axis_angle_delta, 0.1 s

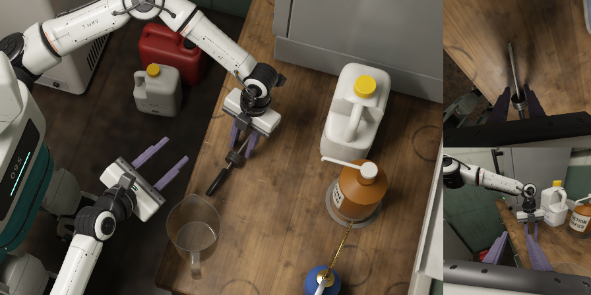R 427 150 230, 28 86 -43, 88 -41 -24, 48. L 544 288 24, -8 -25 -97, 95 -30 0, 35. Camera 716 -372 1702, -12 36 -93, 95 30 -1

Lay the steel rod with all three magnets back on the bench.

right position: 0.0 0.0 0.0
left position: 0.1 0.2 1.5; rotation: -0.98 -0.21 0.07 0.1
